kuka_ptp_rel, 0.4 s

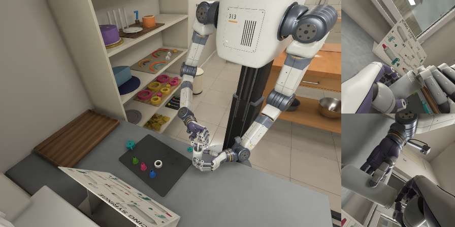R joints 6 19 -49 81 -39 30 -33, 445 70 154, 85 52 -5, -52 85 5, 0, tips 16 39 105, 19 54 108, 6 45 63, -10 44 56, -22 42 51. L joints -12 -3 -2 62 -35 44 112, 438 64 80, 47 -88 0, -88 -47 -3, 36, tips 15 -21 124, 21 -72 125, 4 -72 125, -13 -73 121, -28 -69 109. Torso joints 898. Camera 840 399 787, -47 -61 -64, -76 65 -6

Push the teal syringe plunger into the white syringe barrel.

R: PTP_REL {A1 0.18, A2 -0.48, A3 0.23, A4 -1.47, A5 0.22, A6 1.11, A7 -0.47}
R: SET_thumb({thumb_x 0.3, thumb_y 1.6, thumb_z -2.4})
R: SET_index({index_x 0.0, index_y 1.1, index_z 2.1})
L: PTP_REL {A1 0.02, A2 0.00, A3 -0.02, A4 0.04, A5 -0.02, A6 -0.08, A7 0.05}
L: GRIP(21.6)
